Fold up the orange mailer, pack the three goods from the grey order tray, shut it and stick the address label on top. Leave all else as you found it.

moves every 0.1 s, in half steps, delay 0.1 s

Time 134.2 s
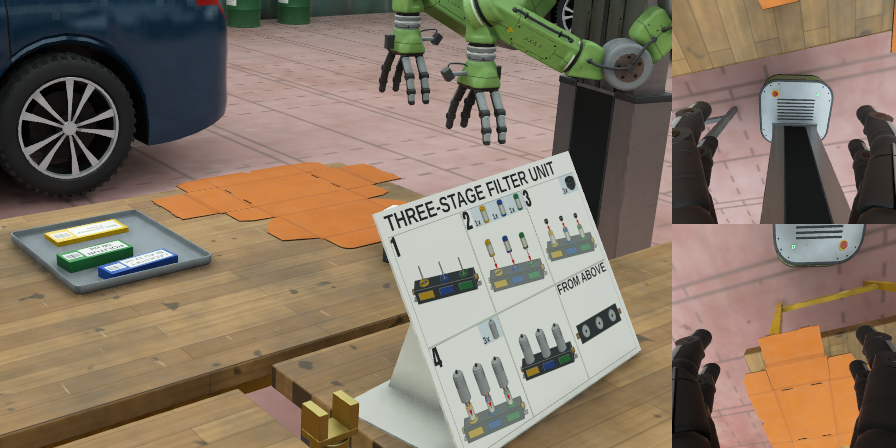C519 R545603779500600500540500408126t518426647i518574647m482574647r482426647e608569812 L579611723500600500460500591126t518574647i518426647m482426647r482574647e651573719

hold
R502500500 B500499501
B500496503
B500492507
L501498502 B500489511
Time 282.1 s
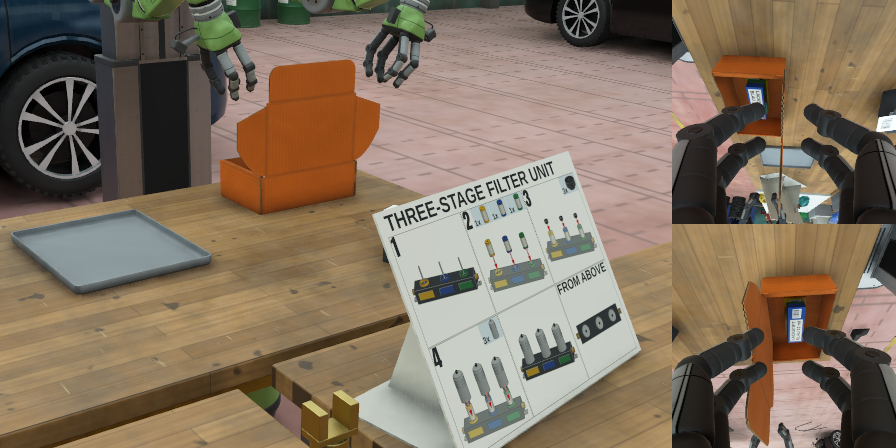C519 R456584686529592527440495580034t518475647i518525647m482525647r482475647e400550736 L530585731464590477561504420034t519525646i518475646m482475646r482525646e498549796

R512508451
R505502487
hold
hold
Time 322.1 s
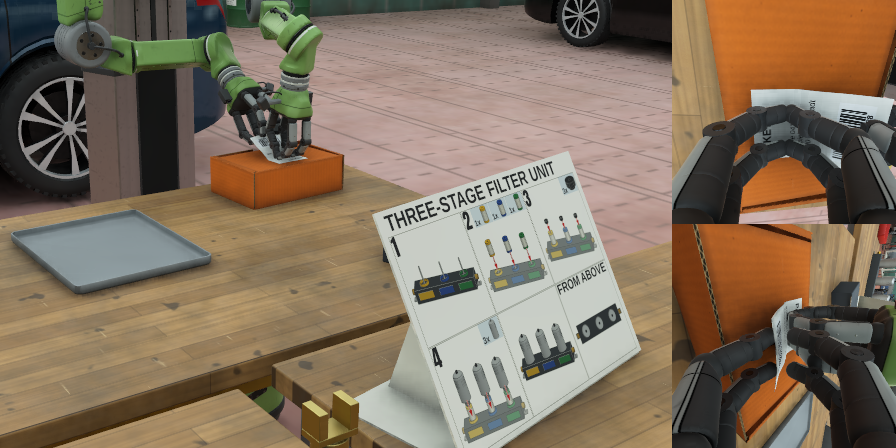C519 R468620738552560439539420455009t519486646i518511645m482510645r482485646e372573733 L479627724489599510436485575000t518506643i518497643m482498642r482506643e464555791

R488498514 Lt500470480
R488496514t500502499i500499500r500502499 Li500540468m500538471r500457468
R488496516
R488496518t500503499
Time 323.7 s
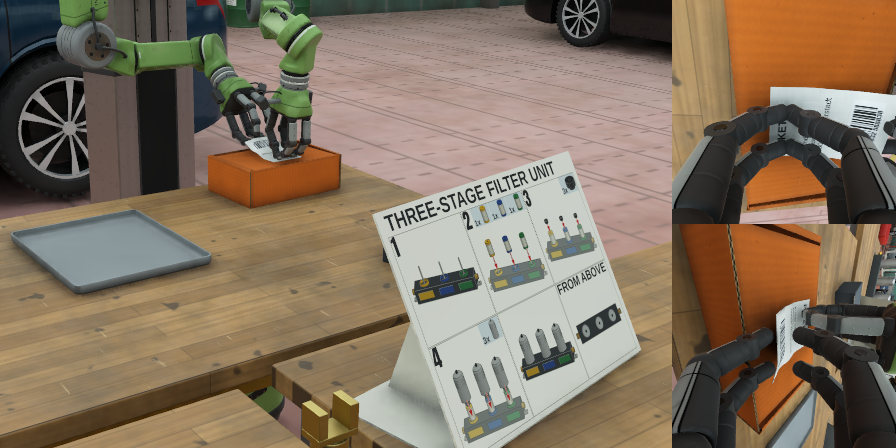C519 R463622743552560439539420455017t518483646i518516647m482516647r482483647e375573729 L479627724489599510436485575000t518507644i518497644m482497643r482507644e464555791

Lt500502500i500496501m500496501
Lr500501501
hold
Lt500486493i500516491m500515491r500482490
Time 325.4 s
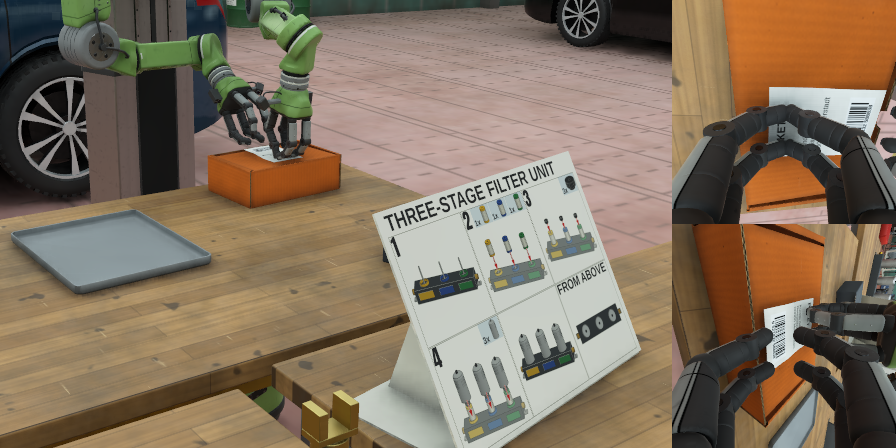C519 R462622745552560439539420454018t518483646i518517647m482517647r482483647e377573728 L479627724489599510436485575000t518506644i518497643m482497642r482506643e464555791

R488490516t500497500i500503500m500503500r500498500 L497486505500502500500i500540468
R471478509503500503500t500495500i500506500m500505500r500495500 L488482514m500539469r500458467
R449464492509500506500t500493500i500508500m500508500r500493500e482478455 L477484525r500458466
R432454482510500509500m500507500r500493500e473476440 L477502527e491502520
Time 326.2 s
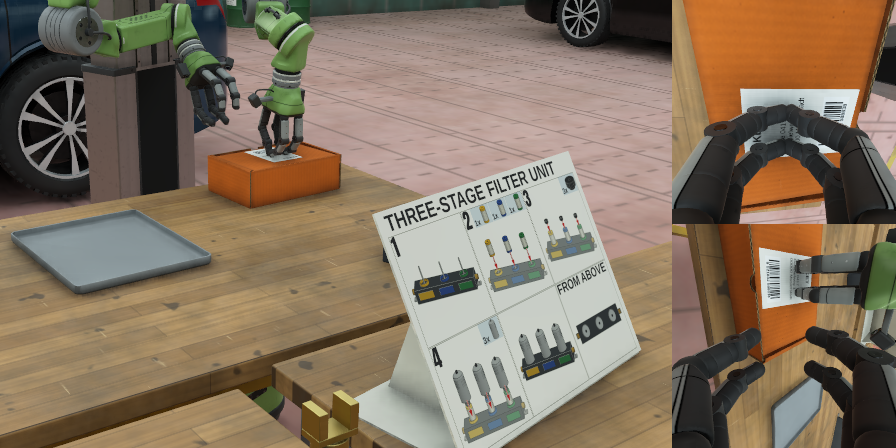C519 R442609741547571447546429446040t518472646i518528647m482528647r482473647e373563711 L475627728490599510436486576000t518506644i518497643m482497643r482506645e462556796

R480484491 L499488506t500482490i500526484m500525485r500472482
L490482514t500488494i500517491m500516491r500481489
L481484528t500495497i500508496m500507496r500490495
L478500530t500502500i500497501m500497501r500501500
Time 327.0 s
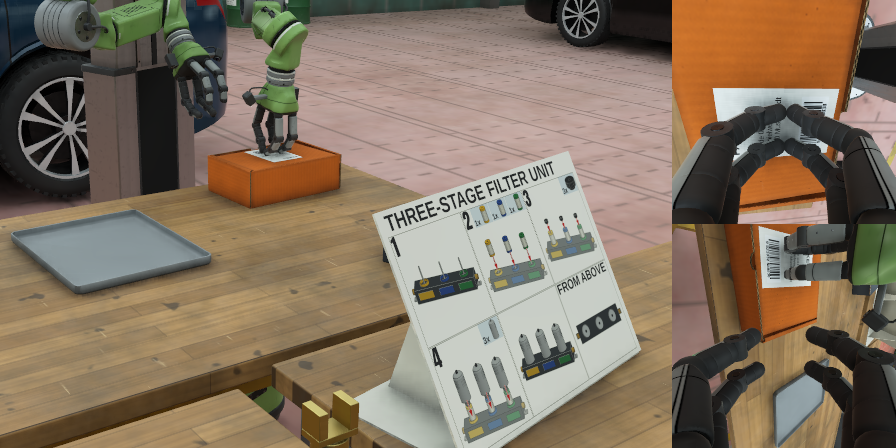C519 R437605739545573448547432444040t518472646i518528647m482528647r482472647e373560704 L472627733489599510436486576000t518510645i518495644m482494644r482508645e460557801

L497486505t500474483i500533475m500532476r500464473
L490480514t500470479i500538467m500538467r500460465
L479486528t500477485i500530477m500530477r500468476
L479502528t500484490i500522485m500522485r500476484
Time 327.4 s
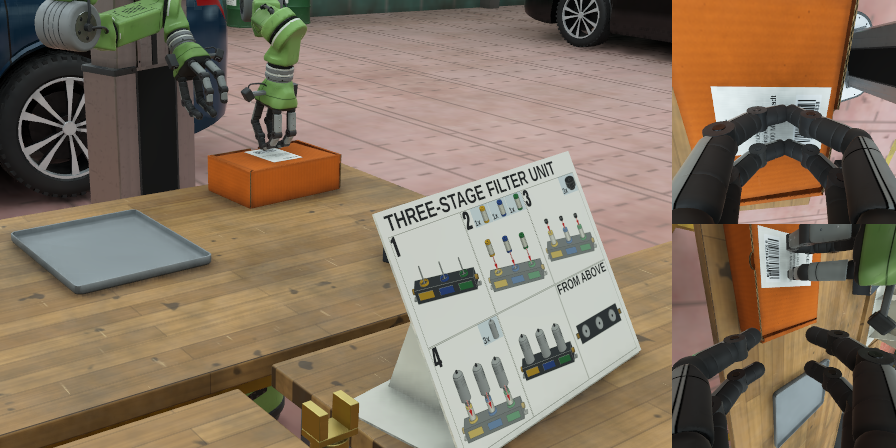C519 R437606739544573448547432444040t518472646i518528647m482528647r482472647e373560704 L470625734489599510436485576000t518506643i518497642m482496642r482505643e459556802

L490516516t500491494i500514492m500513492r500485491
L497520503t500498498i500504498m500503498r500494497
L500514500t500505502i500494503m500494503r500504502
L500496502r500505502
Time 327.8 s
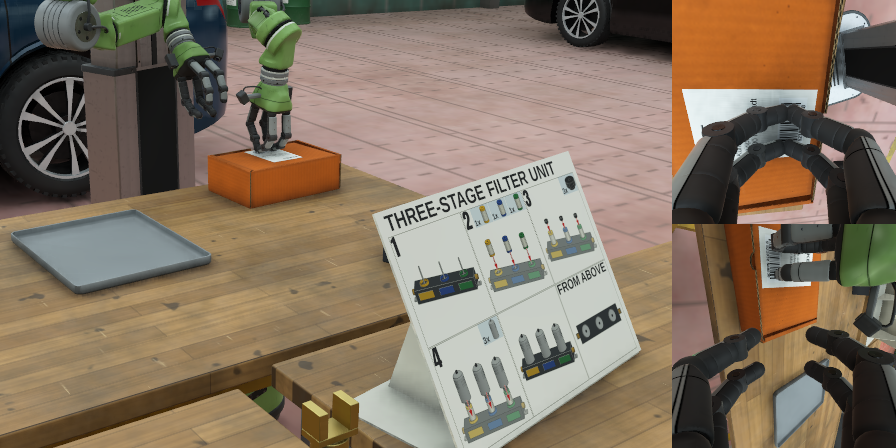C519 R437606739545573448547432444040t518472646i518528647m482528647r482472647e373560704 L468628737489599510436485576000t518508643i518497643m482495642r482506643e458557806

L499482506t500503501m500495502
L490480514t500493497i500508496m500508496r500491495
L481486526t500479489i500528482m500528483r500471482
L481502526t500469479i500541466m500540468r500459467
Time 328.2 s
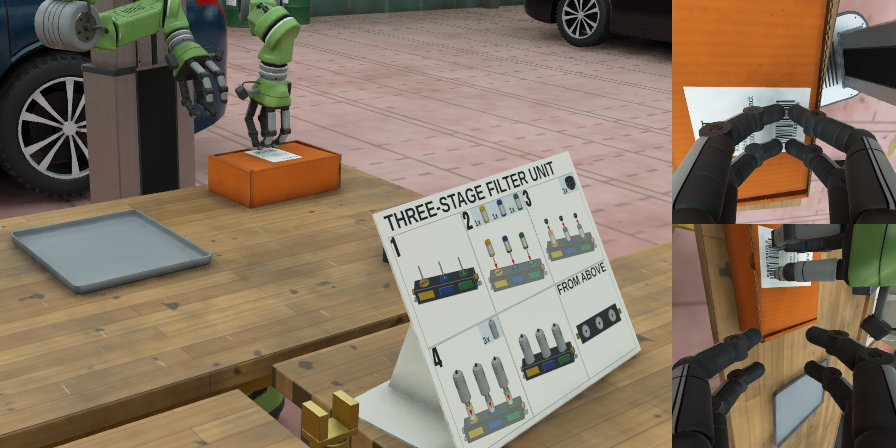C519 R437606739545573448547432444040t518472646i518528647m482528647r482472647e373560704 L467625738489599510436485576000t518508644i518495643m482494643r482507643e458556807

L490516514t500475483i500534473m500534474r500465473
L497520505t500482488i500526481m500526482r500473481
L500514502t500488493i500518489m500518489r500482489
Lt500495497i500509495m500509495r500491495
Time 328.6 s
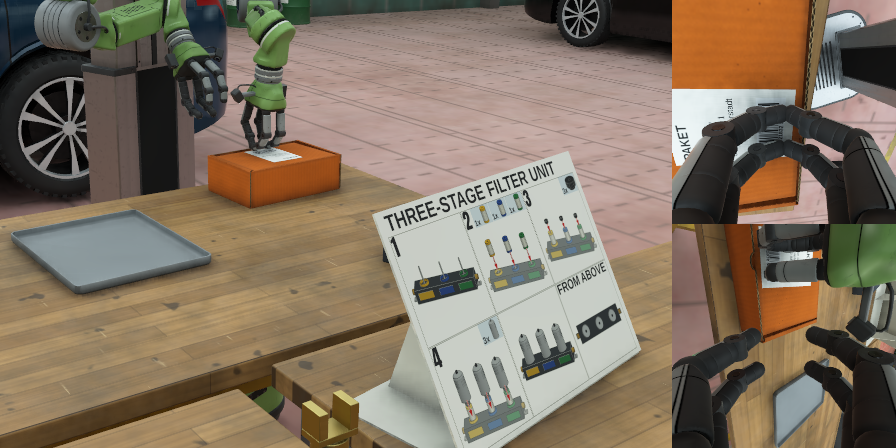C519 R437606739545573448547432444040t518472646i518528647m482528647r482472647e373560704 L465628741489599510436485576000t518506642i518497642m482495642r482505642e457557810

Lt500502500i500499500m500499500r500500501
Lt500505502i500494503m500494503r500505503
Lt500505502r500505502
Lt500503501
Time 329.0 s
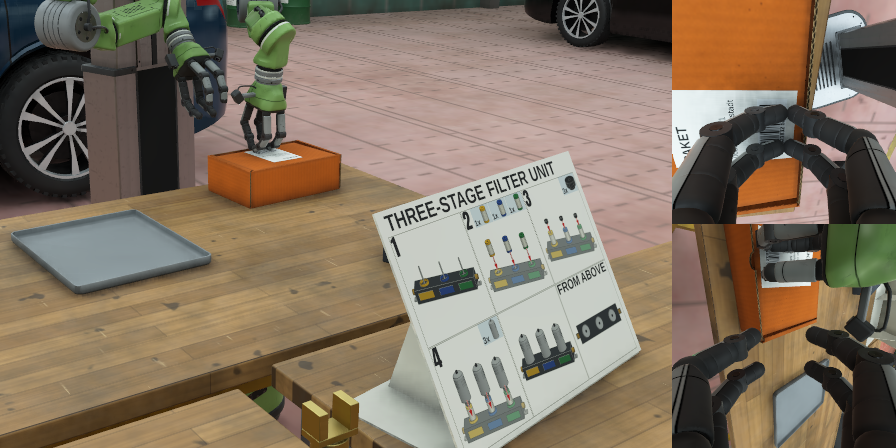C519 R437606739545573448547432444040t518472646i518528647m482528647r482472647e373560704 L465628741489599510436485576000t518510644i518495643m482493643r482508644e457558810

Lt500487493i500516491m500516491r500482489
Lt500473484i500532476m500532477r500464474
Lt500470480i500537468m500537469r500460467
Lt500478486i500530477m500530478r500469477
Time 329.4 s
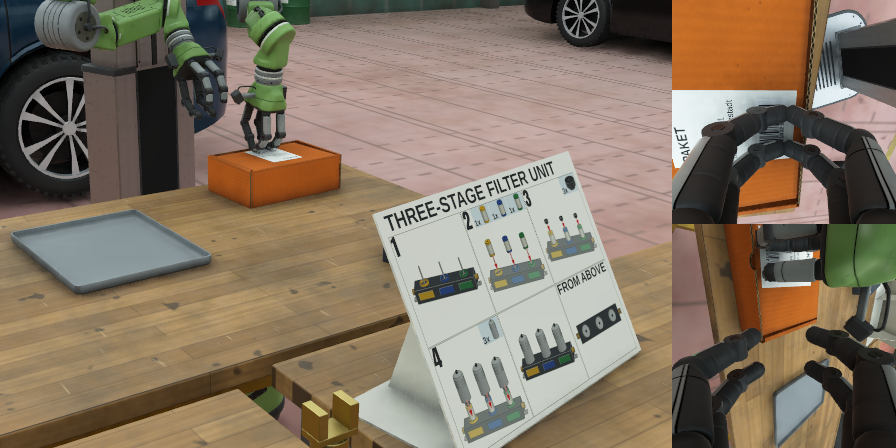C519 R437606739545573448547432444040t518472646i518528647m482528647r482472647e373560704 L465628741489599510436485576000t518507642i518497642m482496641r482505642e457558810

Lt500485491i500522485m500522486r500477485
Lt500491495i500514492m500514492r500485492
L501488504t500495497i500509495m500509495r500490495
L508452508t500506500i500496500m500496500r500503500
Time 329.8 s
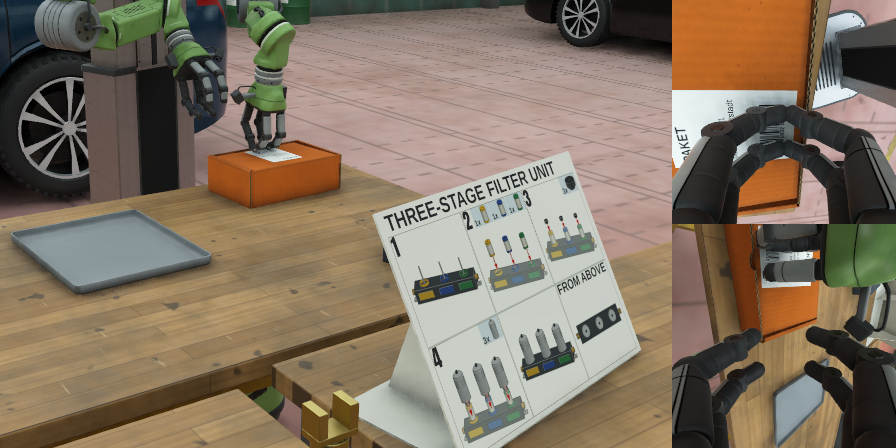C519 R437606739545573448547432444040t518472646i518528647m482528647r482472647e373560704 L465628741489599510436485576000t518507642i518497642m482495641r482505642e457558810

L517418514t500524503i500475505m500476505r500523504e503476513
L525404525t500532504i500463506m500466505r500534505e504482515
L532406530t500525503i500469504r500530504e505486514
L537408534t500511501i500483501m500484501r500516501e508484510
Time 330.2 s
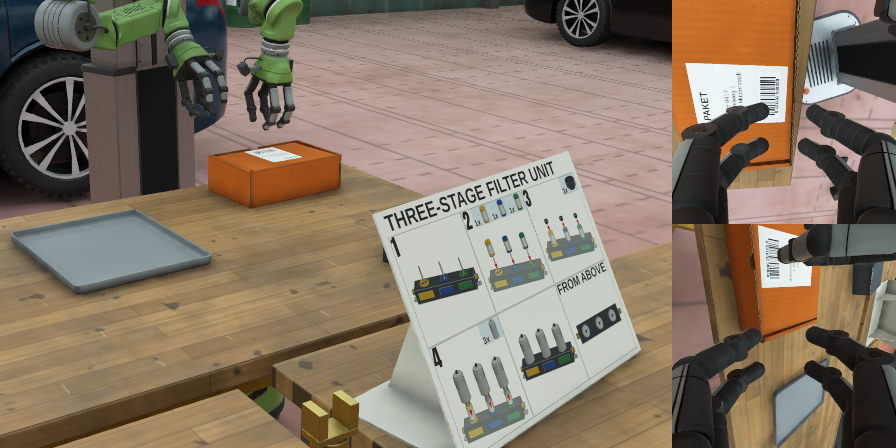C519 R437606739545573448547432444040t518472646i518528647m482528647r482472647e373560704 L469611744489599509436486576045t518533646i518472648m482472646r482528647e457554813

L534420531t500501500i500496499m500496500r500504500e507480506
Re500506500 L522452518t500498500i500501499m500501500r500499500
Lm500502500r500498500
Lt500498500i500502500m500502500r500498500
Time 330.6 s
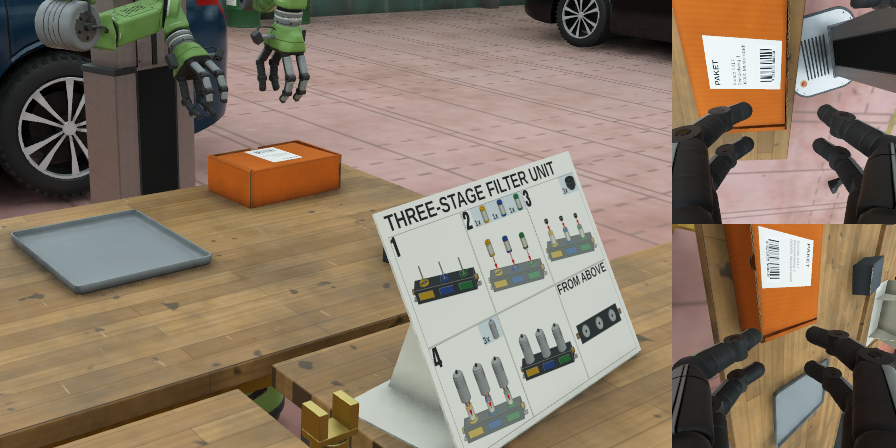C519 R437606739545573448547432444040t518472646i518528647m482528647r482472647e373560704 L474598749489599509436486576058t518537646i518464647m482463646r482537647e458551815

Lt500498500m500502500r500498500
Li500502500m500502500
Lt500498501r500498500
L501500506
L502500507m500501500
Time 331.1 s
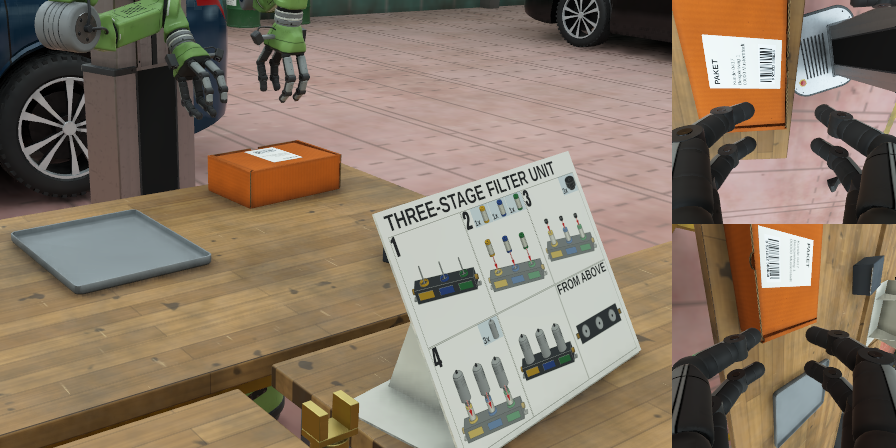C519 R437606739545573448547432444040t518472646i518528647m482528647r482472647e373561704 L475598749489599510436485576053t518535646i518465647m482465647r482535647e458551815

Li500501500m500501500
Lt500499500m500502500r500499500
Li500501500
Lm500501500
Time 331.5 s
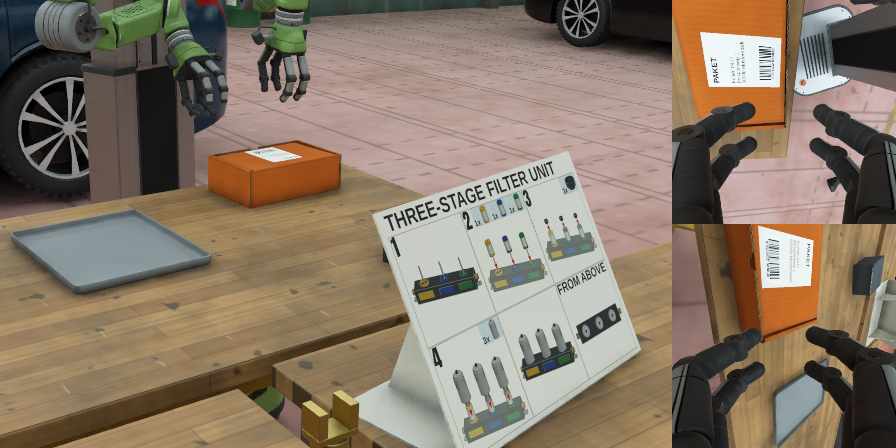C519 R437606739545573448547432444040t518472646i518528647m482528647r482472647e373561704 L475598749489599510436485576052t518534647i518466647m482466647r482534647e458551815

hold
hold
hold
hold
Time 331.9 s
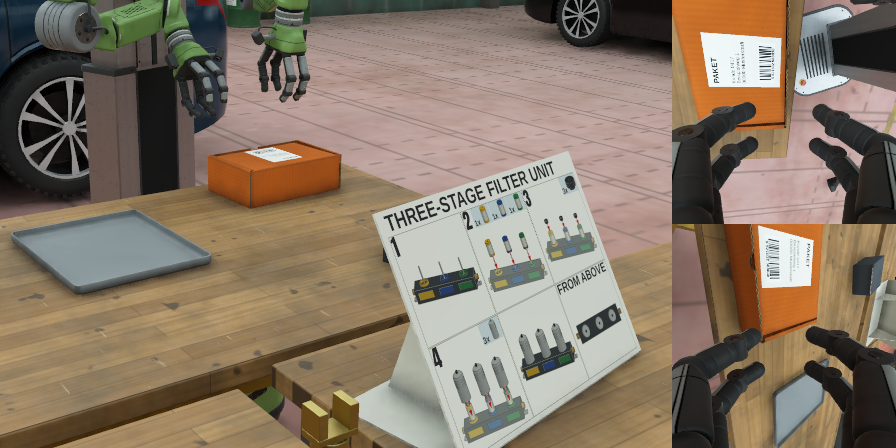C519 R437606739545573448547432444040t518472646i518528647m482528647r482472647e373561704 L475598749489599510436485576051t518533647i518466647m482467647r482534647e458551815

hold
hold
hold
hold
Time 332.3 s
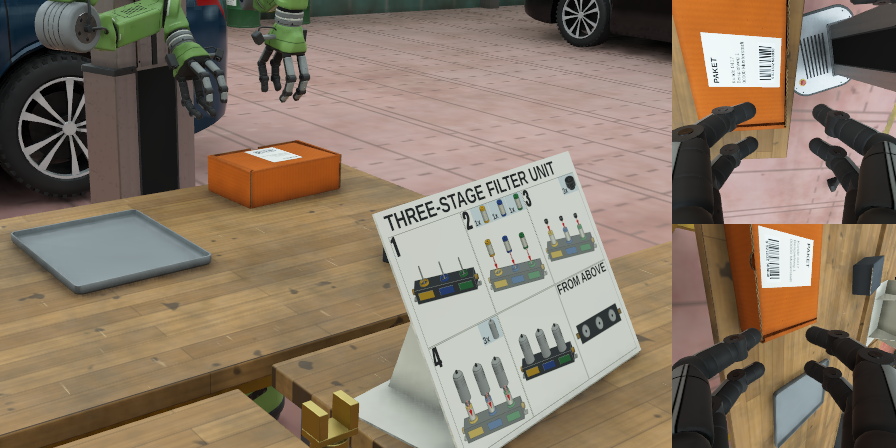C519 R437606739545573448547432444040t518472646i518528647m482528647r482472647e373561704 L475598749489599510436485576051t518533647i518466647m482467647r482534647e458551815

done
